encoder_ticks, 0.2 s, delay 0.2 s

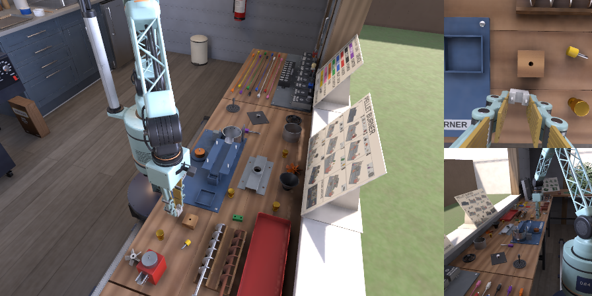R joints 145 29 114 0 36 -48, -522 -389 49, 0 -1 -100, -99 13 0, 31. Torso joints 22. Base. Camera -1009 -691 823, 72 20 -66, 30 -95 3
3696,2379,3345,2051,2463,1505,31,22,0,0,2048

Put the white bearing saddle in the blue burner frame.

3655,2347,3362,2047,2483,1281,0,22,0,0,2048
